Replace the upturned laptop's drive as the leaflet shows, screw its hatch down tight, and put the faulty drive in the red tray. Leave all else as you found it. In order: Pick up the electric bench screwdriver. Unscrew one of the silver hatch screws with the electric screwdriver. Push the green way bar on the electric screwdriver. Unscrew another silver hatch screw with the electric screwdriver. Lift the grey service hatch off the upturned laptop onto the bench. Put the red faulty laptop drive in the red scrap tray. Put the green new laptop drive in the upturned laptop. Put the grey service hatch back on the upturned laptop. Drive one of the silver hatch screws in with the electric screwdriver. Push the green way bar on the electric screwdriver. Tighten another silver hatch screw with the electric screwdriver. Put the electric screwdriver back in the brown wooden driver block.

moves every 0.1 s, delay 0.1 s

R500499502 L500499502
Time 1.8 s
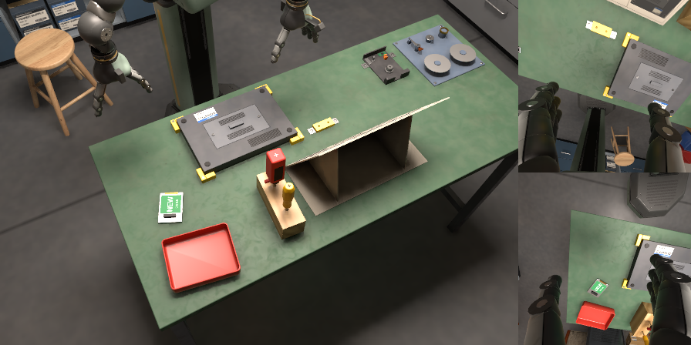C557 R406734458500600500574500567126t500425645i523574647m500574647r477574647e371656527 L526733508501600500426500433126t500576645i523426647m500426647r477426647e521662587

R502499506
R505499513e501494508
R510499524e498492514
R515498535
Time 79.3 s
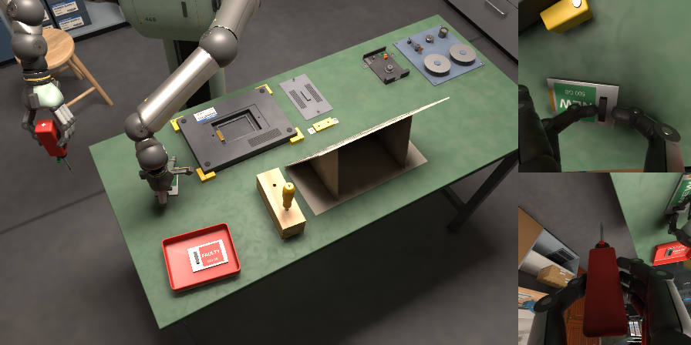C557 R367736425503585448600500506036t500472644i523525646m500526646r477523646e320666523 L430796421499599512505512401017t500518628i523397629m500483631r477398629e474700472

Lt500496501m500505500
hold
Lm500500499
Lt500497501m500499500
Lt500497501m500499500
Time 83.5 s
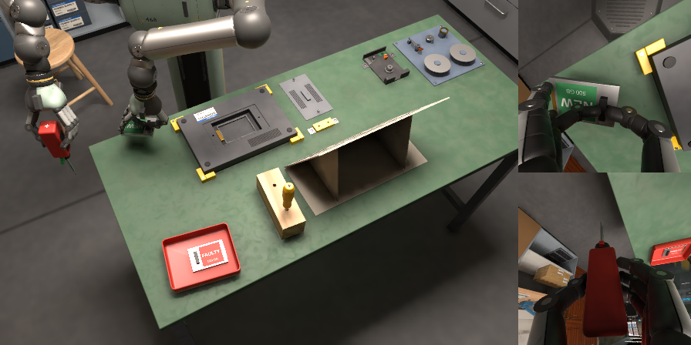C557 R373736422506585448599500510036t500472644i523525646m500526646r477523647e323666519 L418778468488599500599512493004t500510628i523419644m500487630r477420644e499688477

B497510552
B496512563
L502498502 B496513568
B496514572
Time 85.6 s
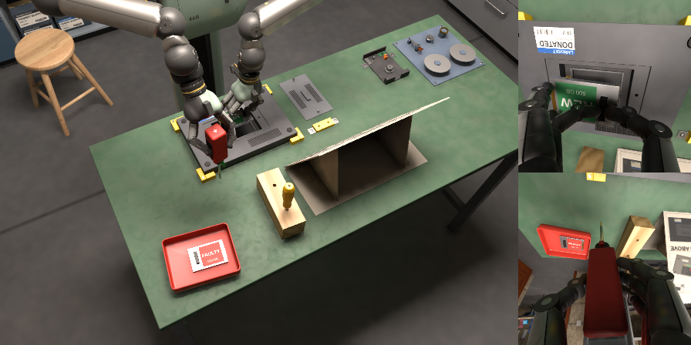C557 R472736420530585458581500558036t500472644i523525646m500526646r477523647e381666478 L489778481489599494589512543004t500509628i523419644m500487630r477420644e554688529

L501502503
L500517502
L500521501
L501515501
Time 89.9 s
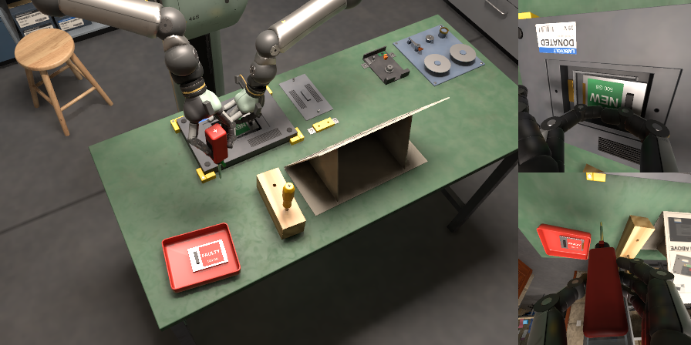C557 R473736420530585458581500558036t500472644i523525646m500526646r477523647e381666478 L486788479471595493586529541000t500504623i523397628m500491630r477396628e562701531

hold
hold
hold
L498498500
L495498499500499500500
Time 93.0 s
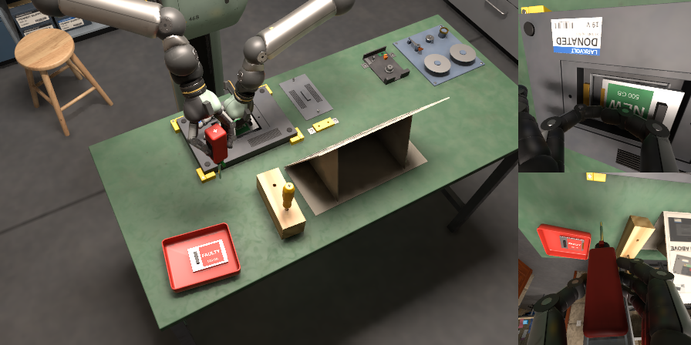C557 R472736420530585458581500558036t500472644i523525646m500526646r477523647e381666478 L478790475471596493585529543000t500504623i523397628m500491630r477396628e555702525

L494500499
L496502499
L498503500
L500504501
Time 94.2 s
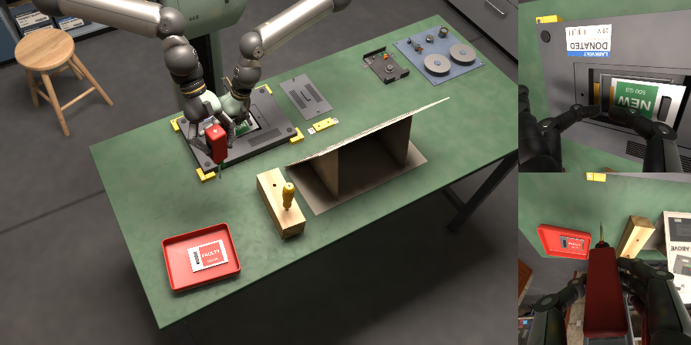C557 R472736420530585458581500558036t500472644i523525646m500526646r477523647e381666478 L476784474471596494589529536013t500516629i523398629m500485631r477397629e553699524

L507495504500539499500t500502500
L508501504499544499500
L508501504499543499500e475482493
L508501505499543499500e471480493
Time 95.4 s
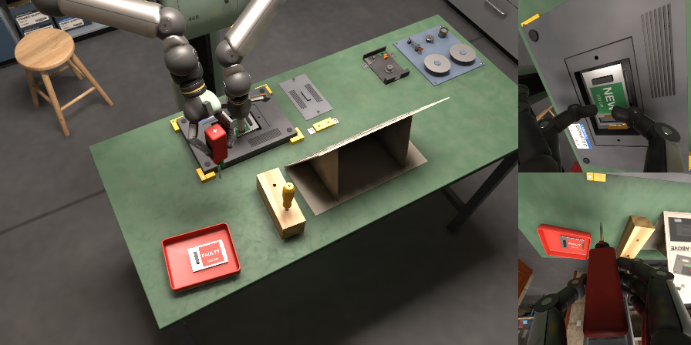C557 R472736420530585458581500558036t500472644i523525646m500526646r477523647e381666478 L486783479502597523505523403017t500518629i523398629m500483631r477397629e522676522

L508501506499544501500e492496501
L508501507499543501500e498497501
L508501507499543502500e501495503
L508501506499540502500e500492506
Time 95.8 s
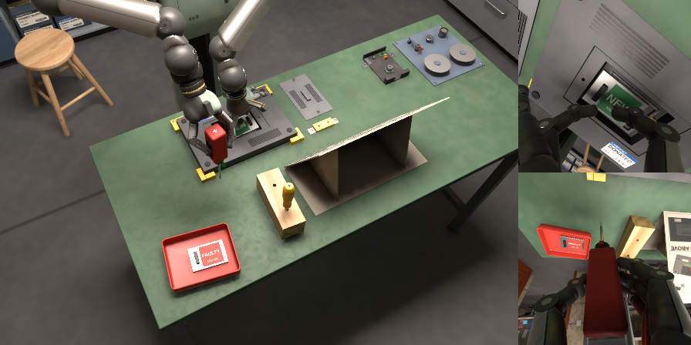C557 R472736420530585458581500558036t500472644i523525646m500526646r477523647e381666478 L490784481514598516444521420017t500518629i523398629m500483631r477397629e518672523

L506501506499534501500
L504500505499524501500
L503500504499516501500
L502499502499508500500
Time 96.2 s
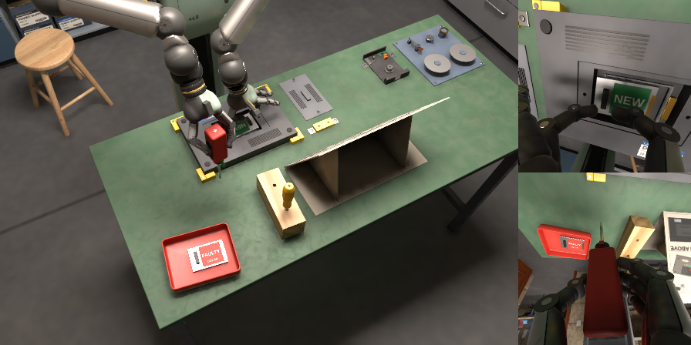C557 R472736420530585458581500558036t500472644i523525646m500526646r477523647e381666478 L492784483518598508414519452017t500518629i523398629m500483631r477397629e518668526

hold
L500499501500500500500
hold
hold
L500505502501499501500
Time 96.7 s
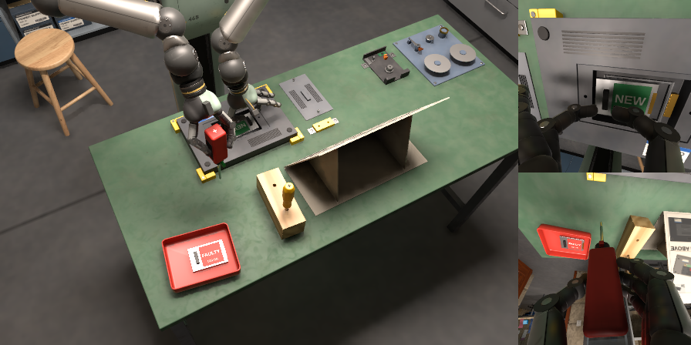C557 R472736420530585458581500558036t500472644i523525646m500526646r477523647e381666478 L492784483518598507412519457017t500518629i523398629m500483631r477397629e518667527

L500511502e505514491
L501514502e508518488
L501513502501500500500e506516490
L501510502e501511493
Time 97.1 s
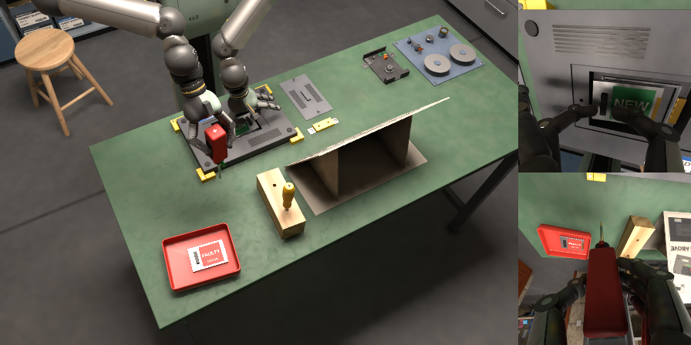C557 R472736420530585458581500558036t500472644i523525646m500526646r477523647e381666478 L492789483517598508412519456017t500518629i523398629m500483631r477397629e520672524

L501507502e500507496
L501503502e500503498
L501501502
Lt500501501
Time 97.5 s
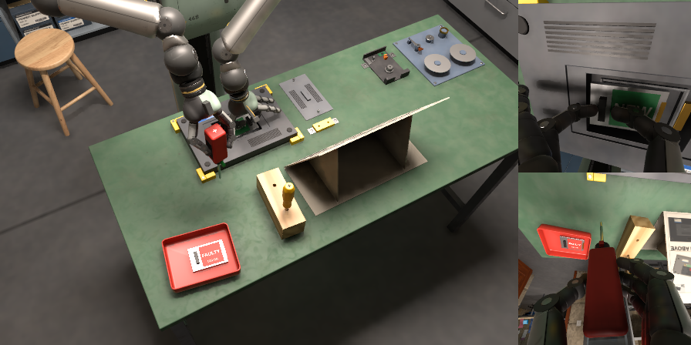C557 R472736420530585458581500558036t500472644i523525646m500526646r477523647e381666478 L492792483517598509412519456017t500518628i523398629m500483631r477397629e521674522

hold
Lt500499502m500502500
Lt500496501m500505499
Lm500505500
Lt500496501m500500499
Lt500497501
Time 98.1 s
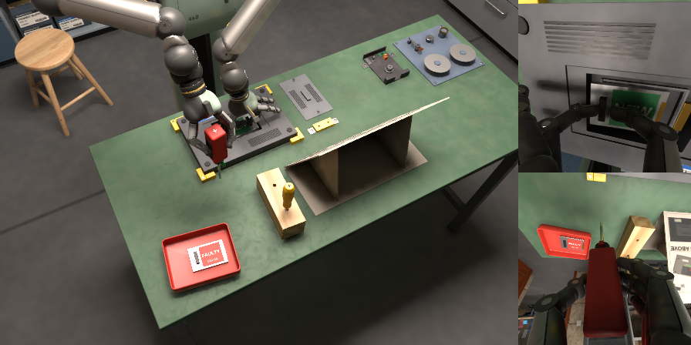C557 R472736420530585458581500558036t500472644i523525646m500526646r477523647e381666478 L493792483517598509412519456012t500515628i523398629m500485631r477397629e521674522

hold
Lt500497501
hold
Lt500497501
Lt500497501
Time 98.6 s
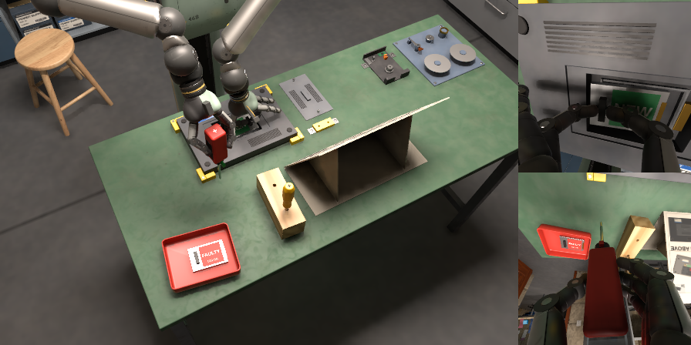C557 R472736420530585458581500558036t500472644i523525646m500526646r477523647e381666478 L492792483517598509412519456009t500511628i523398629m500484630r477397629e521674522

Lt500500499m500504498
Lt500496497i500503503m500512494r500503503
Lt500492493i500505504m500519488r500506505
Lt500490493i500506505m500519488r500508506
Lt500489493i500506505m500519489r500507505
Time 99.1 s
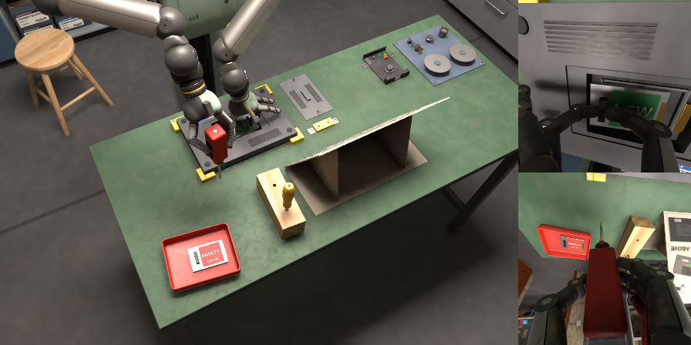C557 R472736420530585458581500558036t500472644i523525646m500526646r477523647e381666478 L493792483517598509412520456005t500509627i523401632m500486629r477401632e521674522

L500498501i500506505r500506505
L500495501i500507505r500507504
L500489501i500507504r500507504
L501482502i500507504r500504503
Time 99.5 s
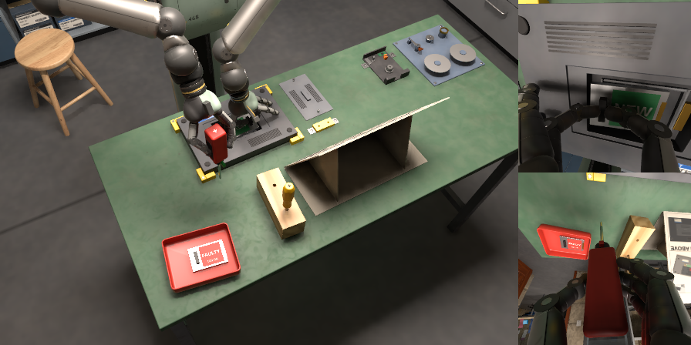C557 R472736420530585458581500558036t500472644i523525646m500526646r477523647e381666478 L493791483517598509412519456005t500509628i523407637m500487629r477407637e521674522

L501475502t500488492i500507504
L500469501i500507504
L496468499499500503500i500507504
L493475497498500505500i500507503
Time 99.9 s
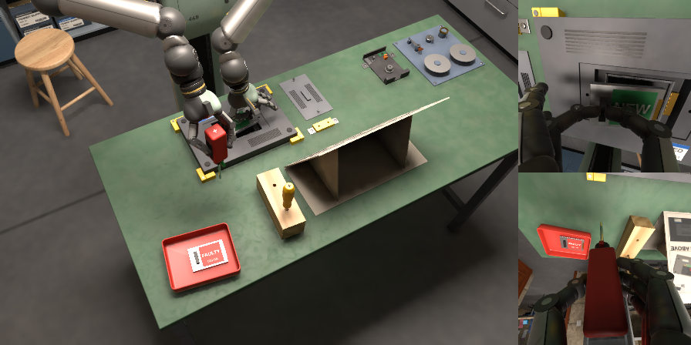C557 R472736420530585458581500558036t500472644i523525646m500526646r477523647e381666478 L492780483517598508412519456004t500509628i523416642m500487629r477412640e522667528

L493495497498499504500
L495515499498499503500
L497520500499500502500
L499516500
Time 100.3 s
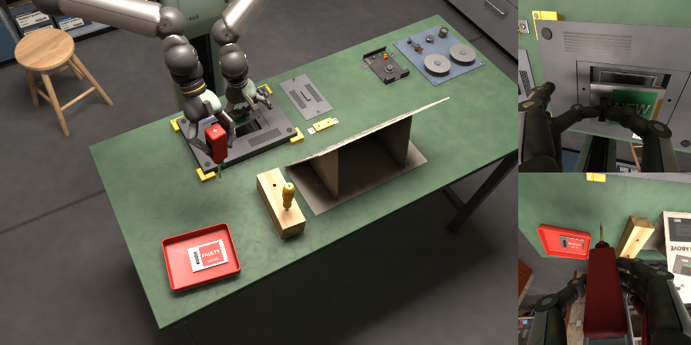C557 R472736420530585458581500558036t500472644i523525646m500526646r477523647e381666478 L489779482512599506412513455004t500509628i523422645m500487629r477411640e524668528

L500508501
hold
hold
L501499502
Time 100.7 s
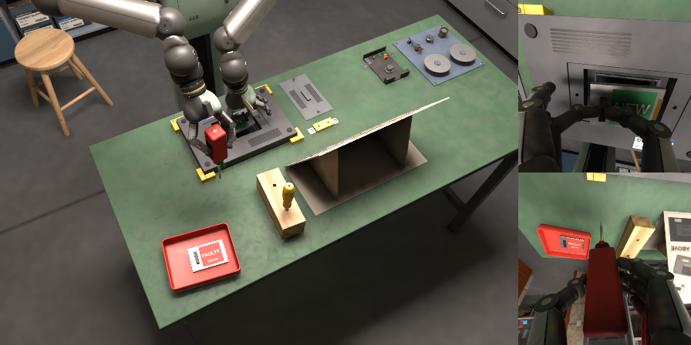C557 R472736420530585458581500558036t500472644i523525646m500526646r477523647e381666478 L489783481511599506411513455004t500509628i523422645m500487629r477411640e524670526

hold
hold
Lt500488491i500490495m500518489r500495496
Li500487493
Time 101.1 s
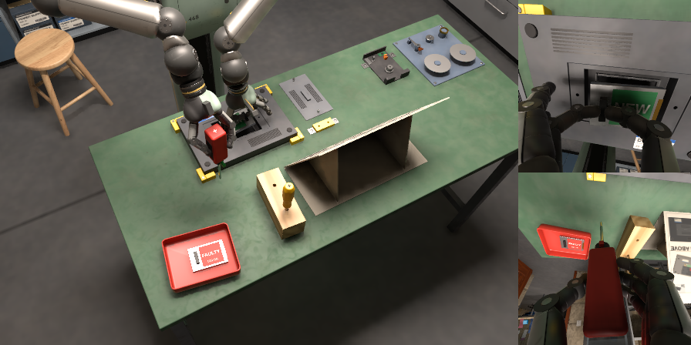C557 R472736420530585458581500558036t500472644i523525646m500526646r477523647e381666478 L489783481511599506411513455004t500509628i523422645m500487629r477411640e524670526

Li500487493
Li500487492r500495496
Li500488492
Li500490492
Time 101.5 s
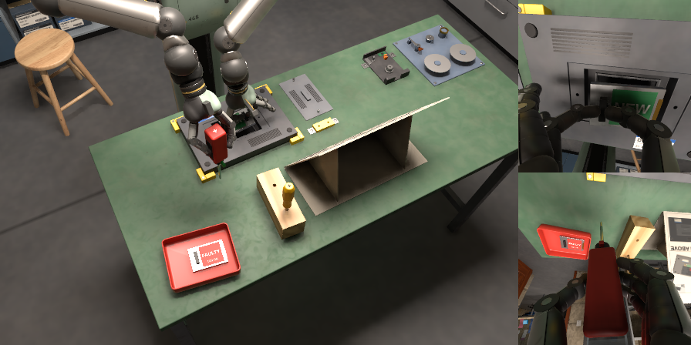C557 R472736420530585458581500558036t500472644i523525646m500526646r477523647e381666478 L489783481511599506411513455004t500509628i523404634m500487629r477410640e524670526

Li500493494
hold
hold
L499504502499500501500
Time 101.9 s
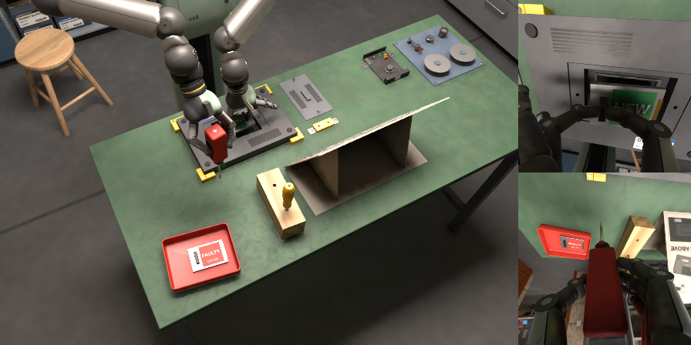C557 R472736420530585458581500558036t500472644i523525646m500526646r477523647e381666478 L489783481511599506411513455004t500509628i523397629m500487629r477410639e524670526

Rt500522493r500489497 L497510501
L498512501500500501500
L499511501500500501500
L500509501
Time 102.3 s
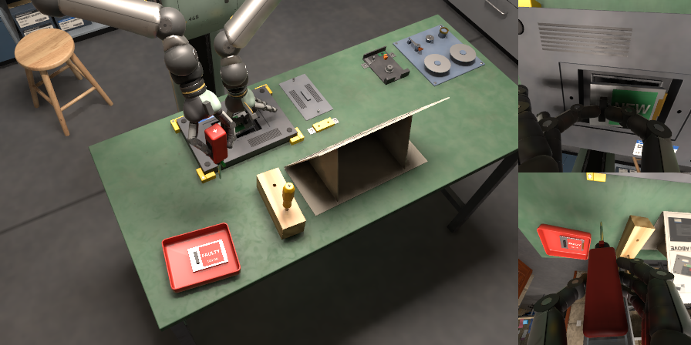C557 R472736420530585458581500558036t500472644i523525646m500526646r477523647e381666478 L488788481510599506411511455004t500509628i523397629m500487629r477410639e525673524

L500506502
L500504502
L500504502
L500505501
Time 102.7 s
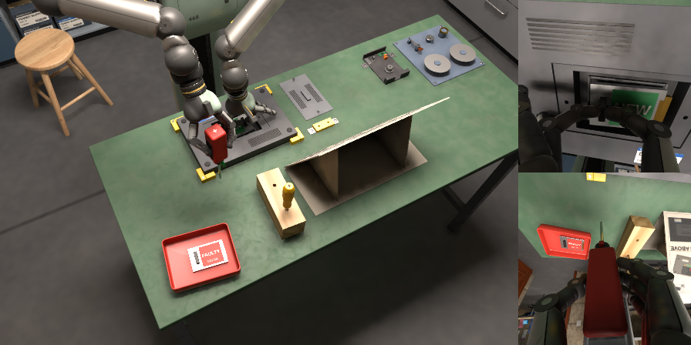C557 R472736420530585458581500558036t500472644i523525646m500526646r477523647e381666478 L488791481510599505411511455004t500509628i523397629m500487630r477410639e525675523

L500506501r500495496
L500506501r500495496
L501507502r500495496e499503498
L502506502r500495496
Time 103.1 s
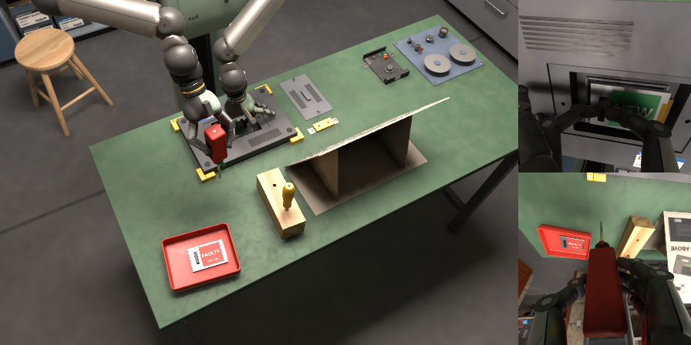C557 R472736420530585458581500558036t500472644i523525646m500526646r477523647e381666478 L488792481511599506411512455005t500509628i523397629m500486630r477405636e524676522

L502505502r500495496
Lr500495496
hold
Lr500496496
